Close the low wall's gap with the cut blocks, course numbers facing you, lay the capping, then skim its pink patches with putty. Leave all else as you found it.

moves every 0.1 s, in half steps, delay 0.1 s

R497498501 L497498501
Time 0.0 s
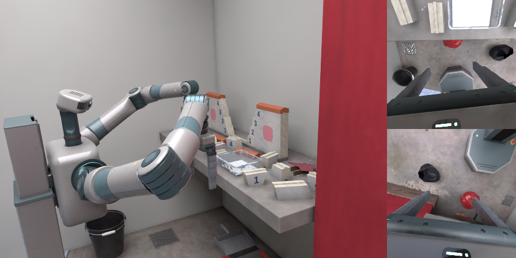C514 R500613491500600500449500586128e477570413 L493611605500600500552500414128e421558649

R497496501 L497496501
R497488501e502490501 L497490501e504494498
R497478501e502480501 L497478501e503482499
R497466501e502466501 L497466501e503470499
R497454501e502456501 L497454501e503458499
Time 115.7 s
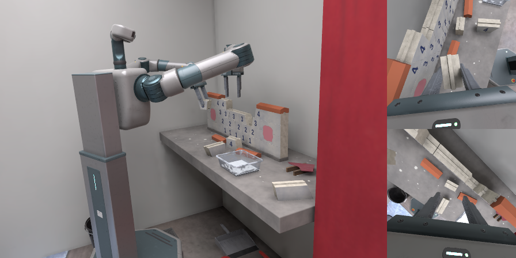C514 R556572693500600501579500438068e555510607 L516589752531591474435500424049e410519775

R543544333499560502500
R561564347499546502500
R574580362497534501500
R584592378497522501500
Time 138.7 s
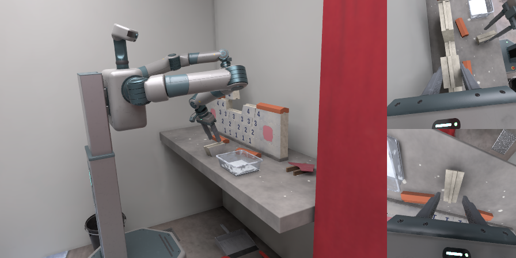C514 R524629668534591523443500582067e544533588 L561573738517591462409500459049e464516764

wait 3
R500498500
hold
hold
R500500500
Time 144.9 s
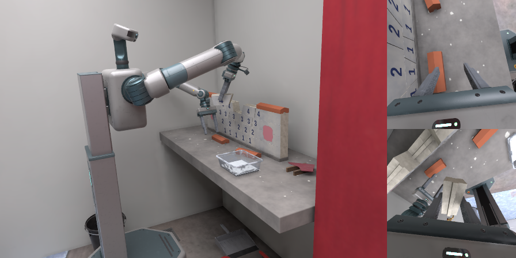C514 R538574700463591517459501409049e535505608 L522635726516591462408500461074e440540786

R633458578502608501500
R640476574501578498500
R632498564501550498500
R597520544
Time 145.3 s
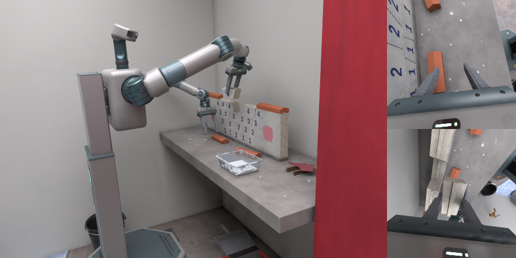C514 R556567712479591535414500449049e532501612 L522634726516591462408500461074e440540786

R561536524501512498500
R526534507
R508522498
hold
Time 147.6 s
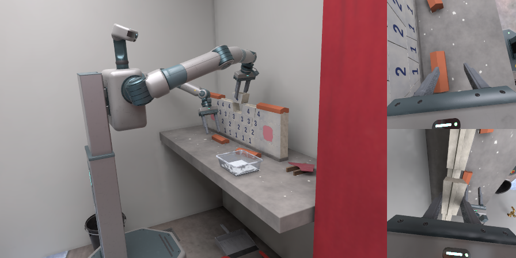C514 R569578718483591537409500460049e533512621 L526634728516591462408500461074e442541785

R498570496 L541498514
R498552496
R498532496
hold
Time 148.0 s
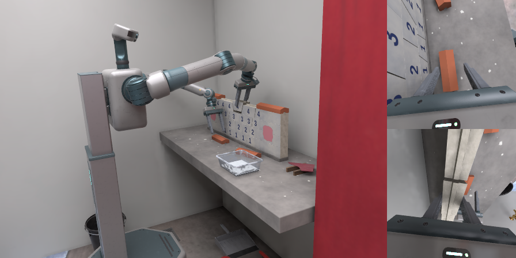C514 R569591718483591537409500460049e534518621 L533635731516591462408500461074e447543782

R498508496500502500515
R498502496
hold
R498498496500500500500
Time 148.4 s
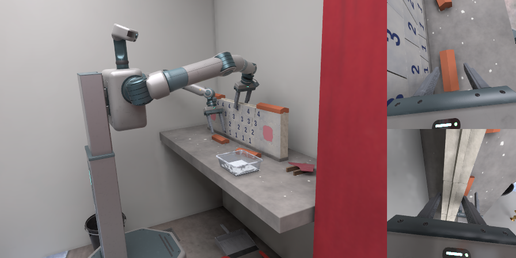C514 R569593718483591537408500460064e535519621 L534634731516591462408500461074e447543782

hold
hold
R498488496
R498474496
R495444497500500500510
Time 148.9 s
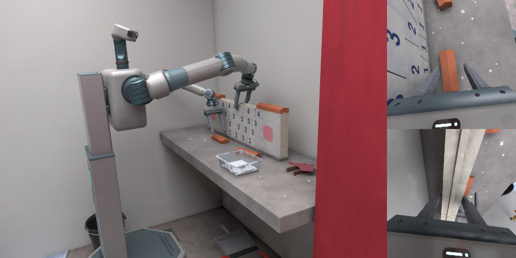C514 R569593718483591537408499460064e535519621 L534635731516591462408500461074e447543782

R488408493
R467388484
R435390471
R403420451498498499500e491408424
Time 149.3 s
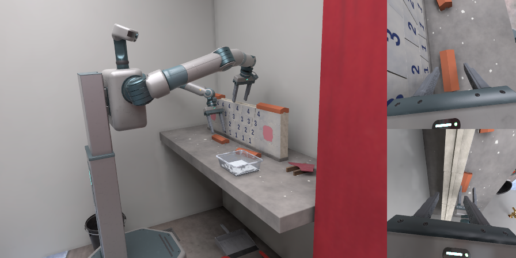C514 R567580718483591537408500460074e534513620 L534635731516591462408500461074e447543782

R381464430e493412406
R385510409495496497500e495428402
R408556391489492495500e501460411
R446590379484490492500
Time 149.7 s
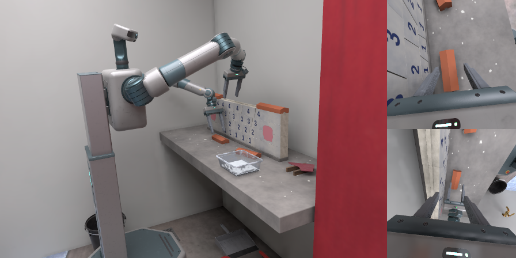C514 R551575708485592536409501459074e532498606 L534634731516591462408500461074e447543782

R485614377479488492500
R517624379478486491500
R537630381478486491500
R544630384479486489500e531568465
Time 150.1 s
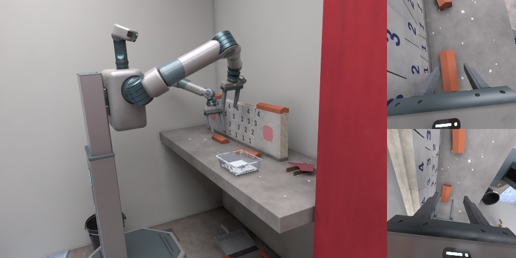C514 R549591690488596526411501454074e534497595 L534634731516591462408500461074e447543782

R548630386479486489500e534582460
R548630386480486487500e535592458
R551630385478486486500e532594461
R550628387478488486500e529598461
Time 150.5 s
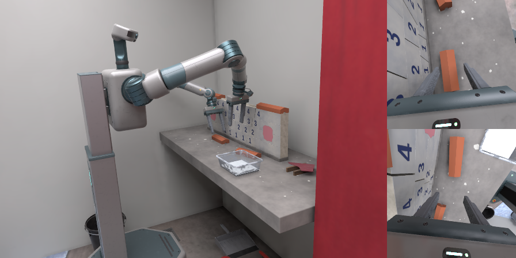C514 R556611673492599514415501447074e538507589 L534634731516591462408500461074e447543782

R549624392478488486500e525602464 L498498499
R544610403481490488500e520594465
R534586422485490490500e513574475
R522558446490494494500
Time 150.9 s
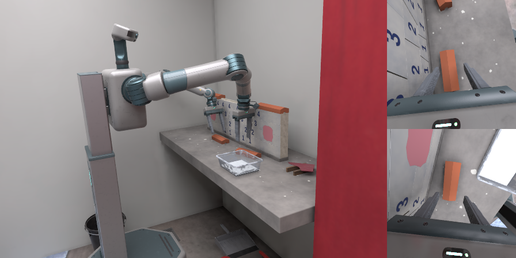C514 R564630657498600504419500442074e542521582 L534634731516591462408500461074e447543782

R512530470
hold
hold
hold
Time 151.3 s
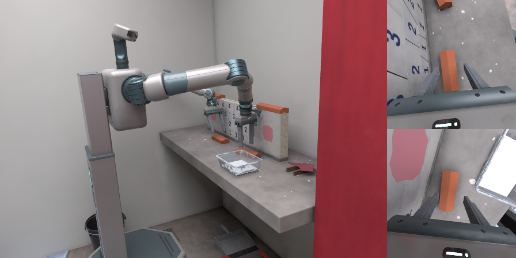C514 R566636652499600500420500440074e543527580 L534634731516591462408500461074e447543782

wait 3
R499498502 L497498501
hold
hold
R497498501
hold
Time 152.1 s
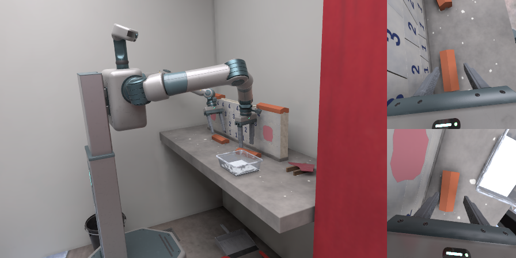C514 R566636652500600500420500440074e543527580 L534634731516591462408500461074e447543782

L498498499
hold
R500498500 L500498500
R508500503 L508498503
R516500508 L516500508502500501500
R516512508 L516510508
R511526505498498499500 L511526505
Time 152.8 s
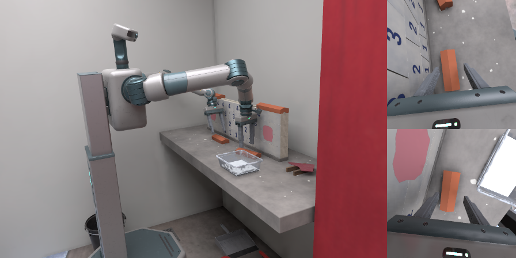C514 R567636653500600500420500440074e543527581 L535635731516591462408500461074e448543781

R504550500 L504550500
R500566500 L500568500
R498568499 L498568499
R498560499 L497558501
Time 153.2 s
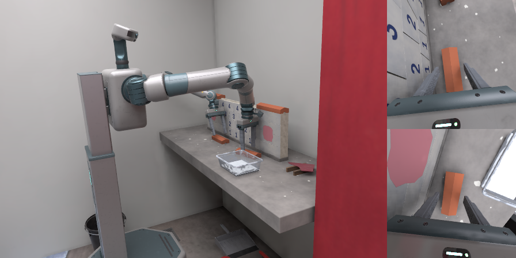C514 R569642653500600499420499440074e544532584 L536640732516591463408500461074e450547780

R497538498 L498538499
R498520499501500498460 L498520499501500498460
R498506499501500498460 L498506499501500498460
R497500498500500500460 L498500499501500498460
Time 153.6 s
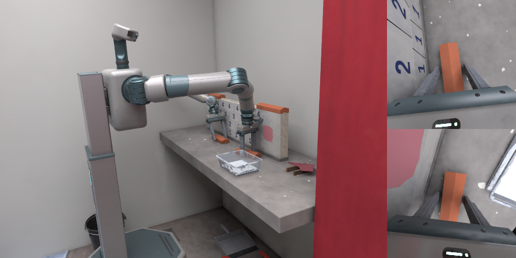C514 R569649654500600499420500440066e544536585 L536648732516591463408500461066e451551779

R498500499500500500490 L498500499500500500490
R498500499500500500490 L498500499500500500490
R498500499501500498490 L498498499500500500490
R498498499 L498496499
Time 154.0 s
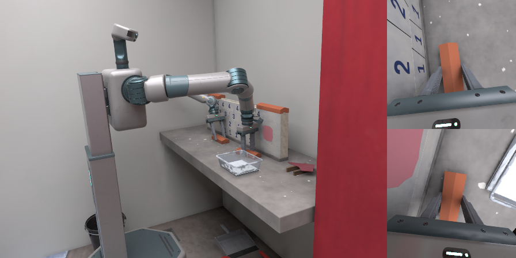C514 R569650654500600499420500440056e544537585 L536648732516591463408500461056e451552779

R498484499 L498484499
R498466499 L498464499
R498426499 L499422497e500452504
R497384498 L499380497
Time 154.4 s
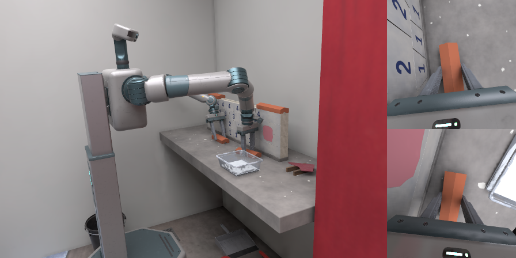C514 R569648654500600500420500440056e544536585 L536647732516592463408500461056e450551779

R498350496 L497346498
R498334492e487412475 L496330500
R502330482e482410468 L497324498
R506330471e479414461 L498322496
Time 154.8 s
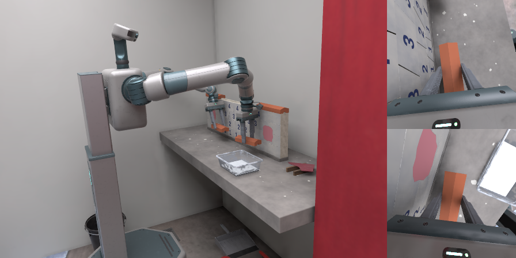C514 R569627653501600500420501440056e543524580 L536625732516592463408500461056e448539781

R514336452e476420447 L499320497
R519344432e473428434 L498320499
R523366406 L500322500
R531392387 L506328509
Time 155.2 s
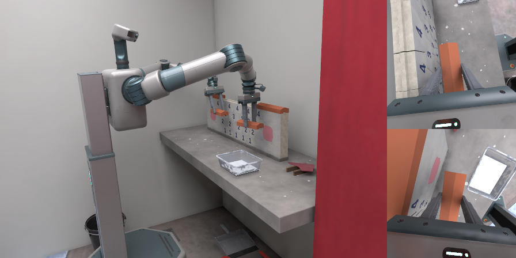C514 R572603646501600500420500440056e539511572 L537599732516592463408500461056e445525782

R531432387 L525354535
R529468400 L550384564
R520504430499502502500 L571422594
R513526461 L583450609
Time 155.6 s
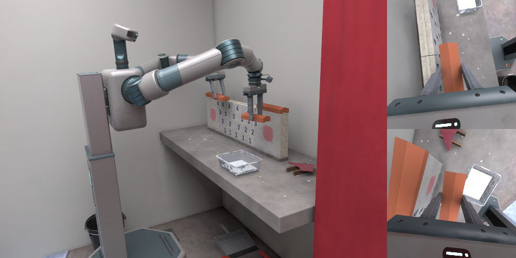C514 R576593630501600500420501440056e535506558 L541577738515592463408500461056e445515779

R504528482 L572470599501498498500
R499516494500500500500 L555482577
L530488547
L512490522501498498500
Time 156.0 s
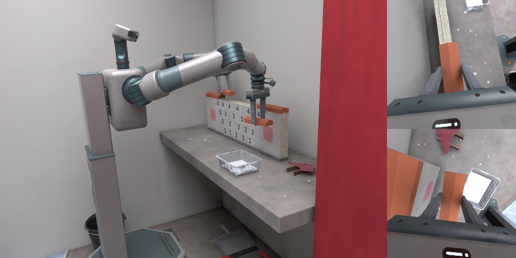C514 R578597627500600500420500440056e535509554 L552572753515591463408499461056e455516772

L502494508
hold
hold
hold
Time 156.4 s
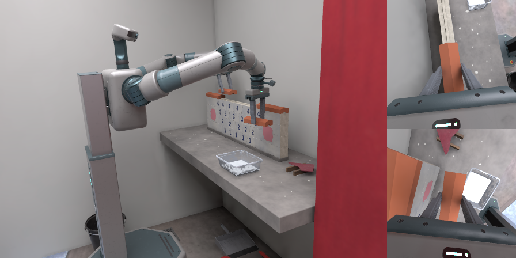C514 R578597626500600500420500440056e535509554 L553572754516592463408500460056e457517770

hold
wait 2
L493494500
hold
hold
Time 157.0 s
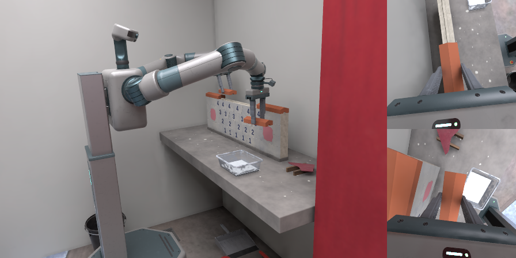C514 R578597626500600500420500440056e535509554 L553572754516592463408500460056e457517770

hold
hold
R496482500 L496512502
R496464500 L495528504498500499500
R496428500 L496548507
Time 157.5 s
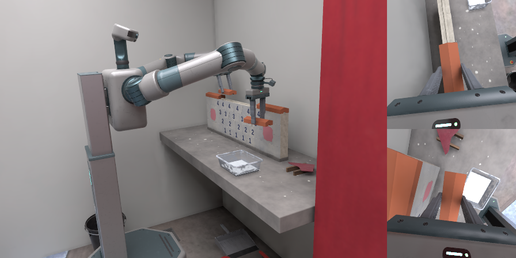C514 R578596626500600500420500440056e535509554 L553573755516592463408500460056e457517771

R496398500e486456508 L493554507
R496374500e482446510 L494550506
R496370500e483446513 L493538503
R496388500e486456515
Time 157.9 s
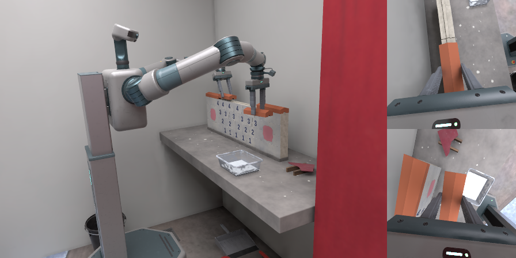C514 R578582626500600500420500440056e533504554 L553581756516591462408500460056e456521772

R496414500 L496512500500500500514
R496448500
hold
hold
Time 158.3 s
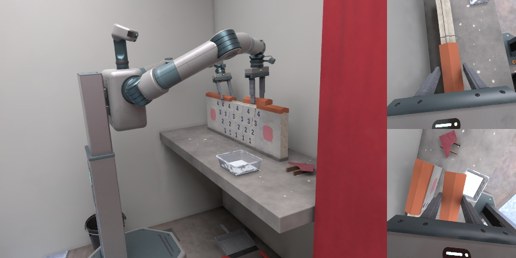C514 R577570626500600500420500440056e531497554 L553583756516591462408500460070e456523773

hold
hold
L496494500
L496482500
L496468500
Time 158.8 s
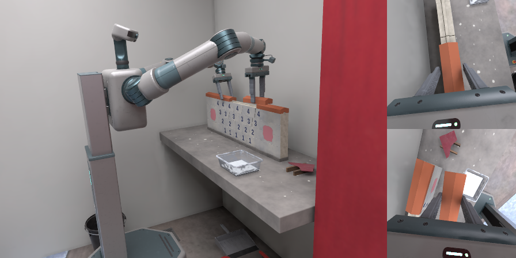C514 R578569626500600500420500440056e531497555 L553584756516591462408500460070e456523773

L497442498
L497422498
L497420498
L496432500
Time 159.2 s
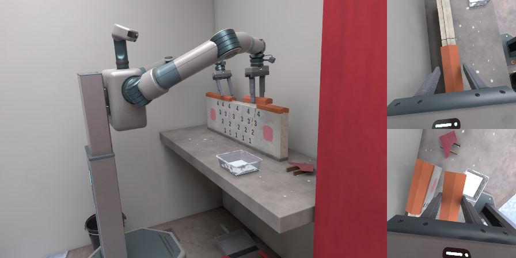C514 R578569626500600500420500440056e531497554 L553577756516591462408500460070e456520772

L496456500
hold
hold
hold
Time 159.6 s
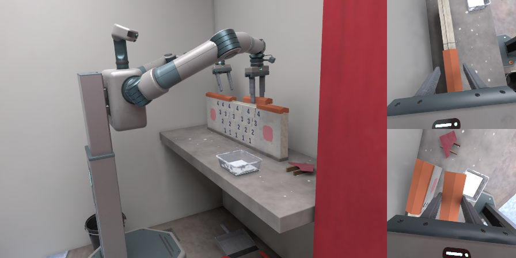C514 R577569626500600500420500440056e531497554 L553569756516591463408500460070e457516770

hold
B500500501
B498497508
B493492522
B489486539
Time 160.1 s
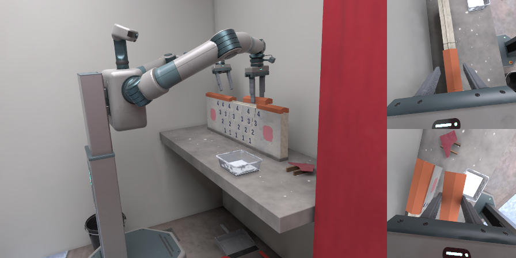C514 R578569627500600500420500440056e531497555 L552568757516591463409500459070e456516770

B485480553
B483476564
B481474570
L498498496 B481473572
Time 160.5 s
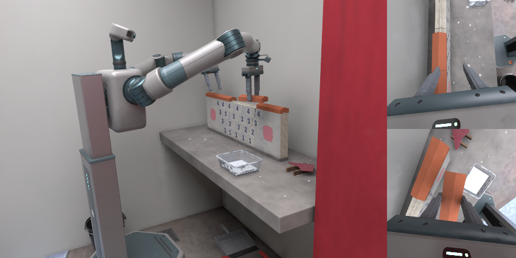C514 R574569644500600500430500429056e538497565 L530568768522591465415500447070e433516768

L499500497 B481474570
B483477564
B486481554
B489486540
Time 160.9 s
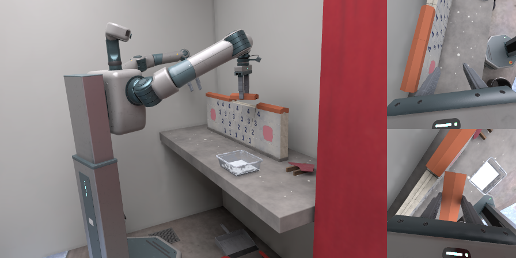C514 R565569666500600500445500416056e546497583 L498568779528591470428500431070e403516760

B493491525
hold
hold
hold
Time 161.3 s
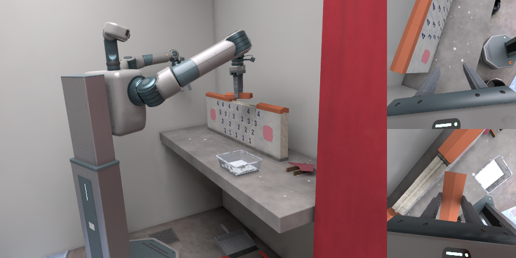C514 R561569674500600500452500412056e548497590 L484568782531591473434500425070e391516755

hold
hold
hold
hold
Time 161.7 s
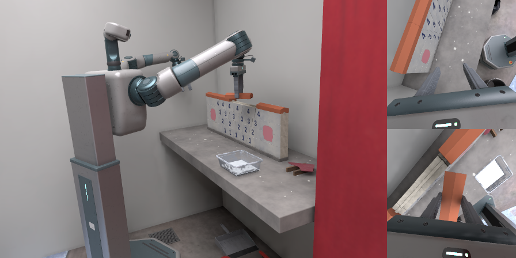C514 R561569675500600500452500412056e548497590 L485569782530591473433500425070e391516755

hold
hold
hold
hold
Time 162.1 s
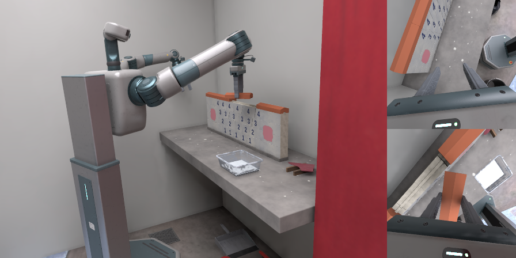C514 R561569674500600500452500412056e548497589 L485568782530591473433500425070e392516755

R507496504500510500500
R522500514500522500500
R549504528500544500500
R574510544500566500500
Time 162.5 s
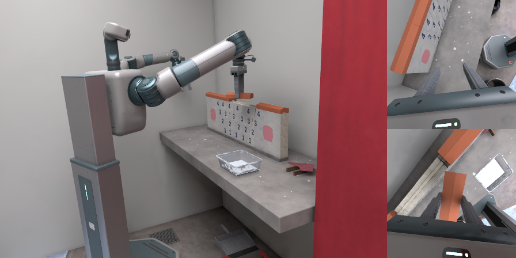C514 R563570675500600500447500415056e548497590 L485568782530591473433500425070e391516755

R591512555501580498500
R596514558501586498500
R581510548501574498500
R560506535501556498500
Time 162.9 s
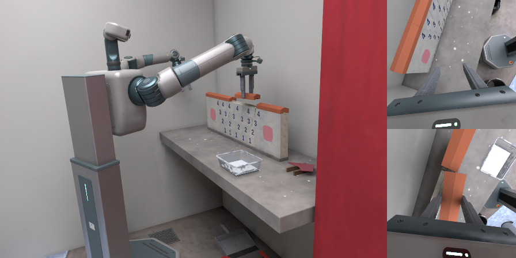C514 R576572684499600500418499443056e547500601 L485569782530591473433500425070e392516755

R535500520501534498500
hold
hold
hold
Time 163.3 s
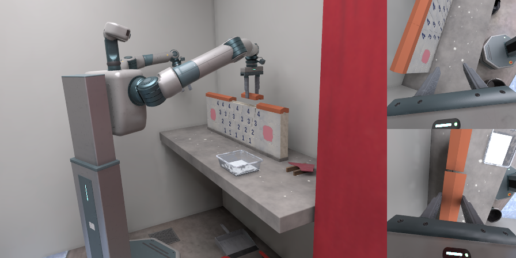C514 R582573687499600500409499459056e546503609 L485568782530591473433500425070e391516755

hold
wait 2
R497514498499500497500
R498532496
R500548493
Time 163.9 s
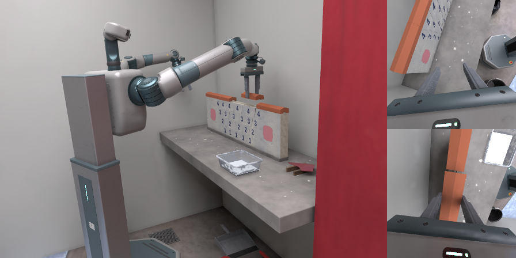C514 R582573688500600500408500460056e546503609 L485568782530591473433500425070e391516755

R503554492
R501548494
R499538494
R498520496
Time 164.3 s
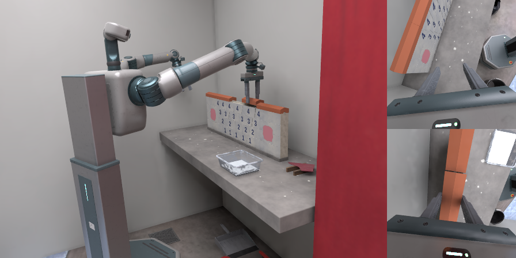C514 R583582687501600500408500460056e548506608 L485568782530591473433500425070e391516755

R497510498500500500514
R497502498
hold
hold
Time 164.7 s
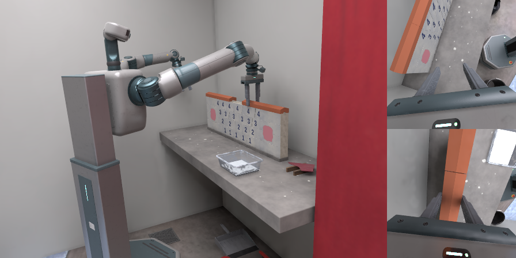C514 R583585687501600500409500460056e548508608 L485568782530591473433500425070e391516755

hold
hold
hold
hold
